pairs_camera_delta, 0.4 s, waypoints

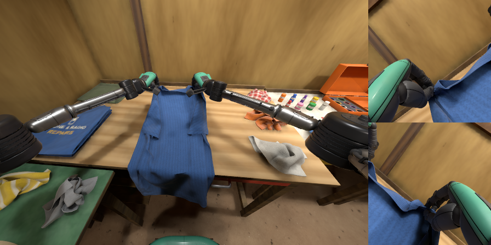R 57 -189 659, -17 14 98, -21 -97 10, 0, tips 17 46 121, 20 61 126, 4 60 125, -13 54 121, -28 56 109. L -147 -198 676, 16 15 98, -21 97 -11, 0, tips 15 -49 120, 17 -56 125, 3 -57 126, -13 -49 121, -28 -51 109. Base. Head 0 34. Camera 1282, 0 -73 -68

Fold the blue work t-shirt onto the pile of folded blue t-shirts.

R: position x=+0 y=+0 z=-1 thumb thumb_x=+2 thumb_y=+24 thumb_z=-13 index index_x=+0 index_y=-21 index_z=-8 middle middle_x=+0 middle_y=-9 middle_z=-4 ring ring_x=+0 ring_y=+0 ring_z=+0 | L: position x=+0 y=+0 z=-1 rotation rx=+0.1 ry=+0.0 rz=+0.0 thumb thumb_x=+4 thumb_y=-20 thumb_z=-11 index index_x=+3 index_y=+19 index_z=-8 middle middle_x=+2 middle_y=+11 middle_z=-5 ring ring_x=+0 ring_y=+0 ring_z=+0 little little_x=+0 little_y=+0 little_z=+0 | base forward=+62 left=+20 turn_left=-2.0
